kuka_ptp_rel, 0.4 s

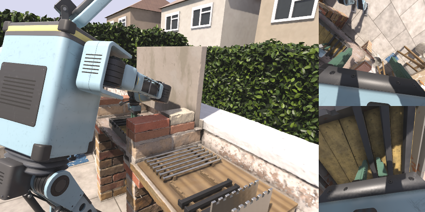R joints 88 18 -87 79 71 -83 97, 513 -69 57, 0 0 -100, 57 83 0, 26. L joints 129 67 -78 124 115 -110 63, 342 308 400, 0 0 -100, 0 100 0, 110. Torso joints 464. Base. Camera -538 -707 506, 89 39 -26, 41 -91 5

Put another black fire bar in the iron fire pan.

R: PTP_REL {A1 2.95, A2 2.84, A3 2.54, A4 5.76, A5 2.32, A6 -4.64, A7 1.78}
L: PTP_REL {A1 0.04, A2 -0.07, A3 0.02, A4 0.03, A5 0.05, A6 -0.01, A7 0.11}
